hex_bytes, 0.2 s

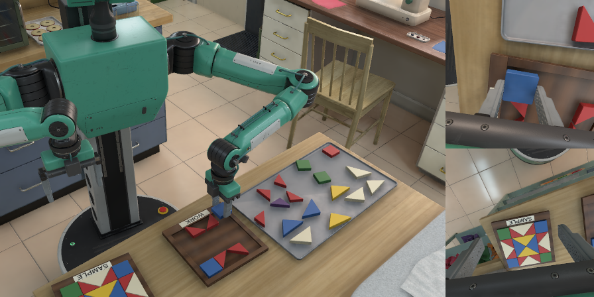R -335 811 855, 0 100 0, 86 0 50, 110. L 33 1023 1011, 0 100 0, 61 0 -79, 45. Base. Camera 1853, 2 62 79, 100 -4 0

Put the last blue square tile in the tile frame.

8008008008008008000008017FD813800800800A59800800800
